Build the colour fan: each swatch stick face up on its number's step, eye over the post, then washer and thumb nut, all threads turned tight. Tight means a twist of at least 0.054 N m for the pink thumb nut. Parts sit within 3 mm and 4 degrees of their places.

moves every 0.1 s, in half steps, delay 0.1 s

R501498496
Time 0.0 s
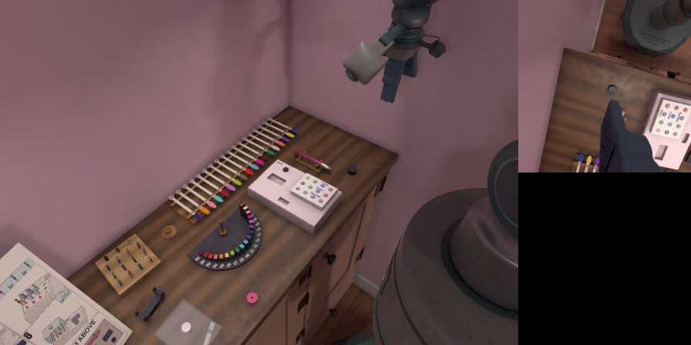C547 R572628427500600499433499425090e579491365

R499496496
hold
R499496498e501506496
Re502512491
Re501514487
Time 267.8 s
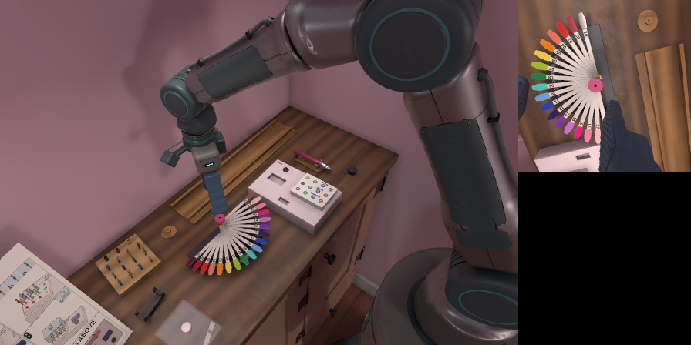C547 R466649379500600501466500594070e540541338

hold
hold
hold
hold
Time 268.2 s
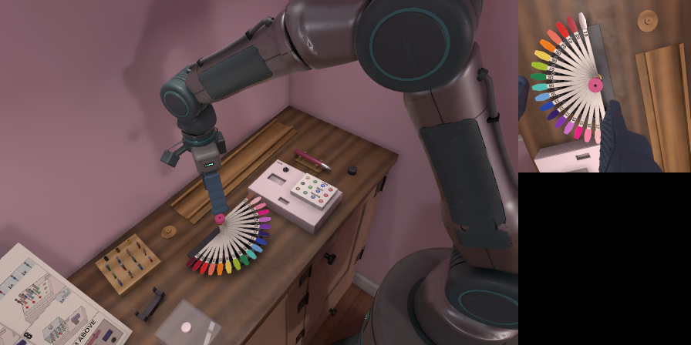C547 R466650379500600501466500594070e540541338

done
